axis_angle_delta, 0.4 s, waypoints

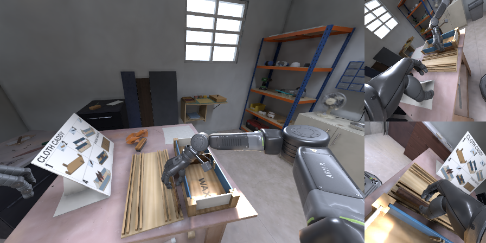R 426 -142 72, 1 5 -100, 14 99 5, 19, tips 15 30 124, 23 64 125, 6 64 125, -10 40 66, -21 38 59. L 368 242 274, 10 -19 -98, -46 86 -21, 54, tips 15 -12 124, 24 -81 125, 6 -81 125, -10 -40 66, -21 -39 60. Base. Head -23 24. Camera 95 -35 540, 82 -35 -44, -39 -92 1

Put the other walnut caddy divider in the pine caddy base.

right position: 0.0 0.0 -1.9; rotation: 0.27 -0.92 -0.27 0.1; gripper: 1.8; thumb: 0.0 0.1 0.0; index: 0.0 0.0 0.0; middle: 0.0 0.0 0.0; ring: 0.0 0.0 0.0; little: 0.0 0.0 0.0
left position: 0.0 0.0 0.0; gripper: 5.4; thumb: 0.0 0.0 0.0; index: 0.0 0.0 0.0; middle: 0.0 0.0 0.0; ring: 0.0 0.0 0.0; little: 0.0 0.0 0.0
